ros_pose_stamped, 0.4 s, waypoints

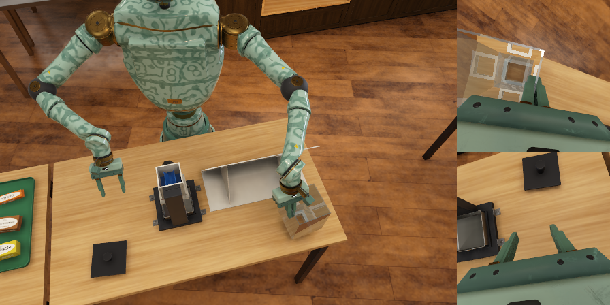R 529 -200 914, 52 14 -84, 26 -97 0, 65. L 630 451 982, 31 13 -94, 38 -92 0, 3. Base. Camera 1125 244 2109, -55 -1 -84, -3 100 1
right_pose: {position: {x: 0.5288, y: -0.2003, z: 0.9142}, orientation: {x: -0.952, y: -0.126, z: -0.278, w: 0.034}}
right_gripper: {position: 0.0645}
left_pose: {position: {x: 0.6298, y: 0.4507, z: 0.9820}, orientation: {x: -0.966, y: -0.192, z: -0.168, w: 0.033}}
left_gripper: {position: 0.0028}
base: {forward: 0.0000, left: 0.0000, turn_left: 0.000}

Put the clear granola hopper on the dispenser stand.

right_pose: {position: {x: 0.5282, y: -0.2007, z: 0.9147}, orientation: {x: -0.951, y: -0.126, z: -0.279, w: 0.035}}
left_pose: {position: {x: 0.6005, y: 0.3785, z: 1.1226}, orientation: {x: -0.981, y: -0.087, z: -0.174, w: 0.015}}
left_gripper: {position: 0.0000}
base: {forward: 0.0001, left: 0.0001, turn_left: 0.000}
